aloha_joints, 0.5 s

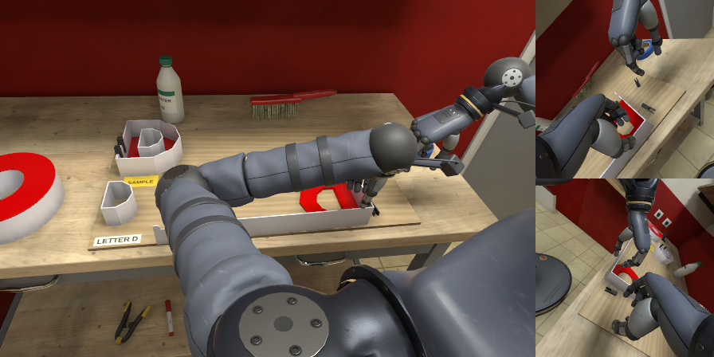R joints 53 68 -43 116 107 -78 -39, 422 -236 133, 0 1 -100, 14 99 0, 30, tips 15 16 124, 15 78 125, 6 43 74, -10 40 66, -21 39 60. L joints 71 10 -76 123 41 -100 71, 394 -85 108, 1 0 -100, -89 46 -1, 27, tips 15 -26 124, 21 -67 125, 4 -67 125, -12 -67 122, -28 -69 110. Torso joints 709. Base. Camera -5 281 587, 69 -27 -67, -31 -95 6
[1.232, 0.173, -1.324, 2.140, 0.720, -1.738, 1.243, 0.28, 0.015, -0.026, 0.124, 0.021, -0.067, 0.125, 0.004, -0.067, 0.125, -0.012, -0.067, 0.122, -0.028, -0.069, 0.110, 0.930, 1.189, -0.748, 2.030, 1.872, -1.355, -0.686, 0.31, 0.015, 0.016, 0.124, 0.015, 0.078, 0.125, 0.006, 0.043, 0.074, -0.010, 0.040, 0.066, -0.021, 0.039, 0.060, 0.709, 0.000, 0.000, 0.000]

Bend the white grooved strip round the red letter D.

[1.248, 0.164, -1.384, 2.117, 0.701, -1.736, 1.338, 0.28, 0.015, -0.025, 0.124, 0.021, -0.068, 0.125, 0.005, -0.068, 0.125, -0.012, -0.068, 0.122, -0.028, -0.070, 0.110, 1.001, 1.048, -0.801, 1.935, 1.856, -1.443, -0.675, 0.32, 0.015, 0.016, 0.125, 0.014, 0.079, 0.125, 0.006, 0.044, 0.074, -0.010, 0.040, 0.066, -0.021, 0.039, 0.060, 0.709, 0.000, 0.000, 0.000]
